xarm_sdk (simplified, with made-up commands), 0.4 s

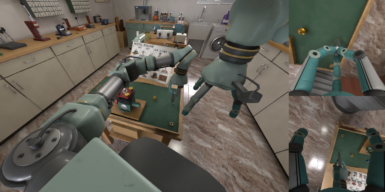R 383 -5 292, 0 0 -100, 0 100 0, 142, tips 0 -82 147, 71 41 147, -71 41 147. L 578 129 115, 0 0 -100, 88 -48 0, 5, tips 0 9 146, 10 -6 146, -10 -5 147. Base. Head 33 44. Camera 95 45 534, 60 39 -70, 55 -84 0
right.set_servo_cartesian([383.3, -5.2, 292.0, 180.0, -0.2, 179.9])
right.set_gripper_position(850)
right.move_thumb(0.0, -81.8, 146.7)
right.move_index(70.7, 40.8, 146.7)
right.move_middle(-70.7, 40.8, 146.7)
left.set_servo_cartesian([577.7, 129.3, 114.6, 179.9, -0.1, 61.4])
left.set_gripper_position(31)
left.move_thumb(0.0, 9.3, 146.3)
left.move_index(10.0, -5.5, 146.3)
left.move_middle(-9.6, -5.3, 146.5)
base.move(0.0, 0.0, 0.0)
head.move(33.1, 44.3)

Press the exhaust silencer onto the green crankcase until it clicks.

right.set_servo_cartesian([383.1, -4.3, 292.0, 180.1, -0.2, 179.9])
left.set_servo_cartesian([537.0, 210.3, 162.1, 179.8, -0.1, 75.5])
left.set_gripper_position(0)
left.move_thumb(0.0, 2.3, 142.7)
left.move_index(0.9, -0.6, 141.2)
left.move_middle(0.5, 0.5, 140.6)
base.move(-0.1, 0.1, 0.0)
